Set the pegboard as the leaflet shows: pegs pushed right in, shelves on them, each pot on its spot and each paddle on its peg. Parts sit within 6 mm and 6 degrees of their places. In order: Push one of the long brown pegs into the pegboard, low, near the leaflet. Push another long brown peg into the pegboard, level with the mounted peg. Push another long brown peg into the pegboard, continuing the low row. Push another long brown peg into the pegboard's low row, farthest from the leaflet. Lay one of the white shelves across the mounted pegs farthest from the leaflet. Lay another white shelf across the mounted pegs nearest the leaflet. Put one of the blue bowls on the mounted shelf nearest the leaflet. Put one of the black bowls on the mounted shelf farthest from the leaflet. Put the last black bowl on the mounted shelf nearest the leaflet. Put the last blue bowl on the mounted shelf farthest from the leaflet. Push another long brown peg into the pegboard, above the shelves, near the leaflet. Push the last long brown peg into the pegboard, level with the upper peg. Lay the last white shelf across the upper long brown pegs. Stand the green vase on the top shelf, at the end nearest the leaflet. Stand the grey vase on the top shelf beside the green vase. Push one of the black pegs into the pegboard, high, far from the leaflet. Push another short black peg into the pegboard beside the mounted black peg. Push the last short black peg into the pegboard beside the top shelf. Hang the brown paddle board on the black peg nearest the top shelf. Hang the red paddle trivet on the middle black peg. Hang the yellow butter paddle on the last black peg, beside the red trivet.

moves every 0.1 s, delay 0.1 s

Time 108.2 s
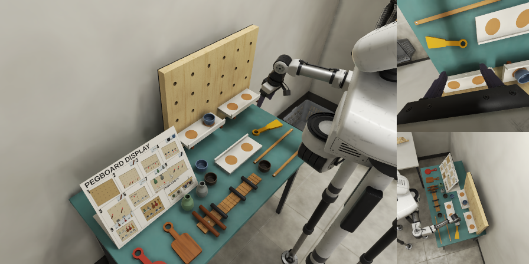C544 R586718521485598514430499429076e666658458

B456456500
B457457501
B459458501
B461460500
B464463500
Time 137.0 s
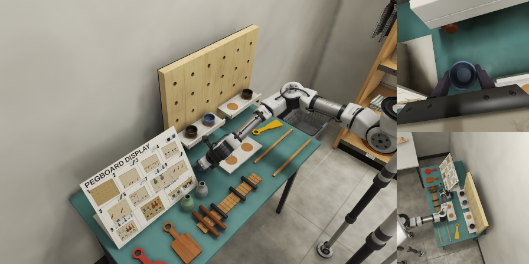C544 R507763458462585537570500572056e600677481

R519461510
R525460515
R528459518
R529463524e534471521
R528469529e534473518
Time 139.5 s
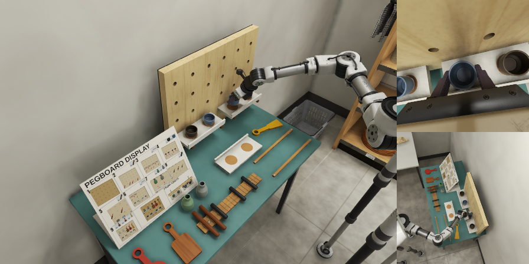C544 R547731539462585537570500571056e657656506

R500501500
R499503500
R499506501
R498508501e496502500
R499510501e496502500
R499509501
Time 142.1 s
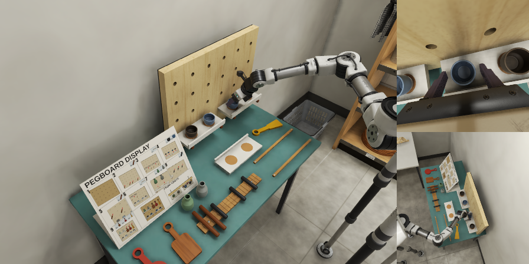C544 R548731537462585537570500571076e658656506

R497493465501500500500e498488498
R494501456502500501460e492491498
R492508449502500502460
R491510448501500502460
R490511446501500501500
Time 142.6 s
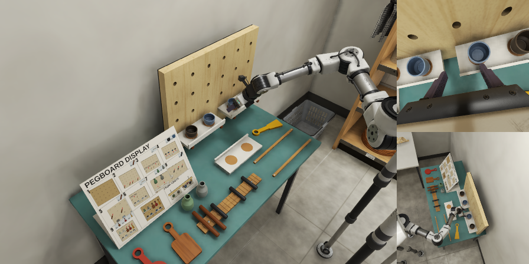C544 R547728519461583539570500571076e656651505

R491511446502500501460
R491511445502500502468
R491511446e471509496
R491511446501500501500e467509494
R491511446502500502500e463511491
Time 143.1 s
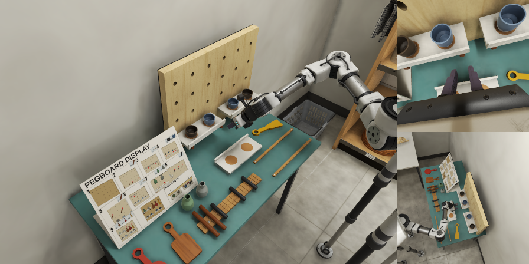C544 R542734490459581541570500571026e644656504

R490512445e461513489
R490511446502500502500
R491511446
R491511445501500502500
R491511446502500502500
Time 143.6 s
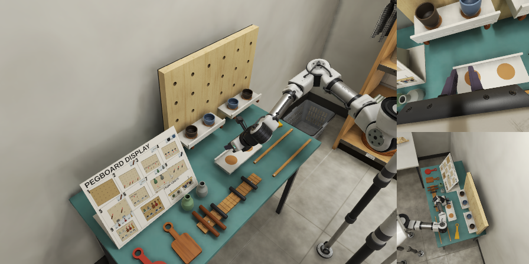C544 R538740462456579543570500571026e624663498

R491511446
R491510446501500501500
R491510446501500502500
R491511446502499502500e460515461
R491511446e462515457
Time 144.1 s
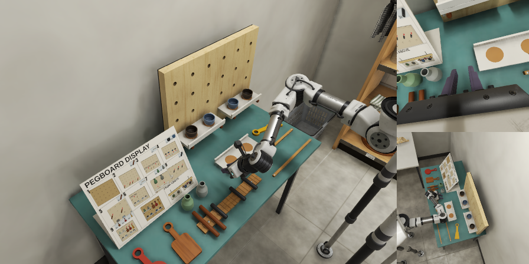C544 R533745434454576546570500571026e602672483

R491510446502500501500e465513456
R491511445501500502500
R491511445501500502500
R491510446501500502500
R492510449502500502500
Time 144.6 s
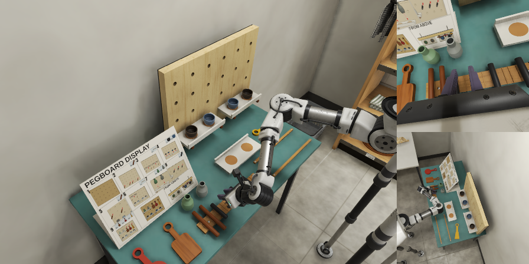C544 R529751406452573548570500571026e584680460

R493509455
R495506468
R497504480500499501500
R498502491
hold
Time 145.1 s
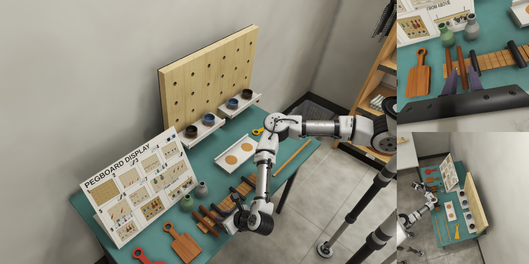C544 R526755386450571550570499571026e577686441

R500499500500500500500
hold
R500500500
R500504500
R500509501
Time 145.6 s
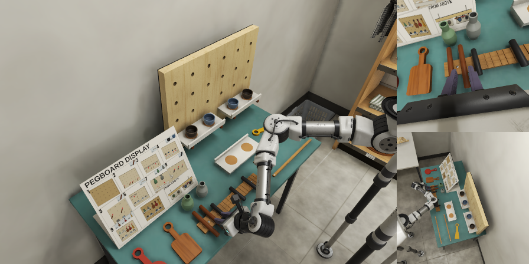C544 R526755385450571549570500571026e577686440

R500515501e500504497
R500520500
R500521500
R500518500
R500512500
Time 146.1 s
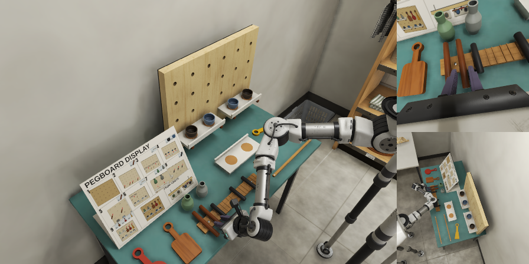C544 R526763385450571550570500571026e578689439

R500507500
R500504500
hold
R500500500
R500499500500500500474
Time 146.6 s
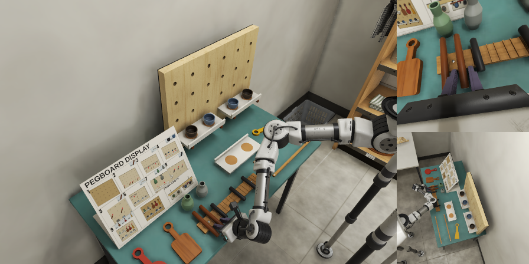C544 R526767385450571549570500571026e578691438

hold
R500500500
hold
hold
hold
